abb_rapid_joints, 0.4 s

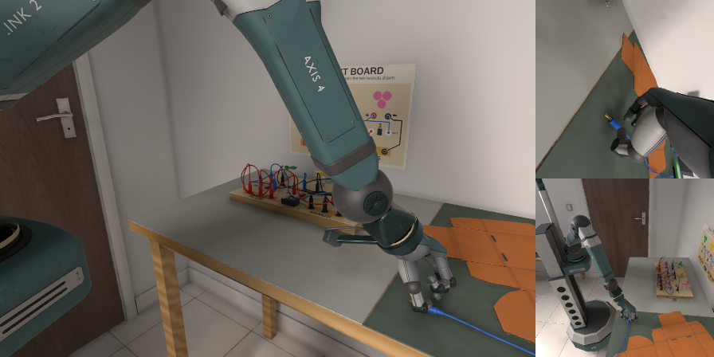R joints 61 46 107 -15 -34, 347 -522 14, -21 -32 -92, 83 -56 0, 8, tips 18 30 106, 18 63 107, 7 43 74. Torso joints 596. Base. Camera -124 -415 364, 90 30 -31, 31 -95 -3
MoveAbsJ [60.6,45.7,107.0,-15.1,-34.4], vmax, fine, tool0;
g_MoveTo 7.8;
Set_thumb [17.7,30.4,105.6];
Set_index [17.9,63.1,107.1];
Set_middle [6.6,43.5,73.7];
Set_torso [596.5];
Set_base [0.0,0.0,0.0];

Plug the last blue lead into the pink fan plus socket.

MoveAbsJ [60.6,47.8,106.5,-16.8,-34.4], vmax, fine, tool0;
g_MoveTo 5.9;
Set_thumb [17.8,30.6,106.4];
Set_index [18.3,63.3,107.9];
Set_middle [6.5,43.4,73.9];
Set_base [0.1,0.0,0.0];
